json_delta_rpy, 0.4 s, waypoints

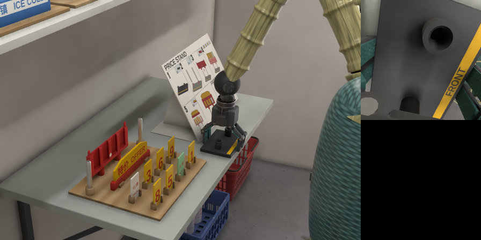R 555 -199 2, 0 1 -100, -100 -7 0, 110. Base. Camera -29 1239 866, 42 -79 -45, -88 -47 2

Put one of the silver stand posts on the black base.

{"arm": {"position": {"x": 0.1, "y": 0.2, "z": 16.7}, "grip": 1.00}, "base": {"forward": -0.1, "left": 0.0, "turn_left": 0.0}}
